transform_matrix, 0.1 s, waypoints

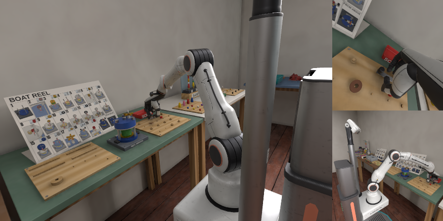R 733 -266 8, 4 0 -100, 100 -7 4, 7, tips 24 46 154, 25 88 157, 9 62 106, -14 57 94, -30 55 85. Base. Camera -160 533 426, 66 -69 -30, -74 -67 -8
matrix: 0.065 0.997 0.040 0.733 0.998 -0.065 -0.002 -0.266 0.000 0.040 -0.999 0.008; gripper: 0.007; thumb: 0.024 0.046 0.154; index: 0.025 0.088 0.157; middle: 0.009 0.062 0.106; ring: -0.014 0.057 0.094; little: -0.030 0.055 0.085
base: 0.000 0.000 0.000

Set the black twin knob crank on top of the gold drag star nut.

matrix: 0.067 0.997 0.041 0.733 0.998 -0.067 -0.003 -0.266 0.000 0.041 -0.999 -0.001; thumb: 0.025 0.046 0.154; ring: -0.014 0.057 0.093
base: -0.001 0.000 0.000
